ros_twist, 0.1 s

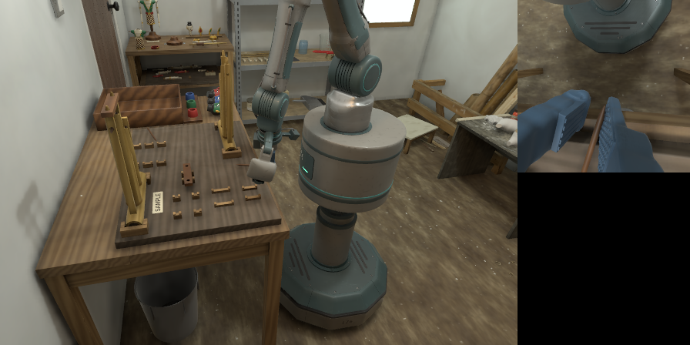R 321 123 777, -6 -24 -97, 26 93 -25, 15. Base. Camera 515 975 1356, -15 -81 -56, -98 18 2

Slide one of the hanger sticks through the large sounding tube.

twist: {linear: {x: -0.002, y: 0.006, z: -0.002}, angular: {x: 0.00, y: 0.00, z: 0.00}}
gripper: {position: 0.000}
cmd_vel: {linear: {x: 0.000, y: 0.000}, angular: {z: 0.00}}
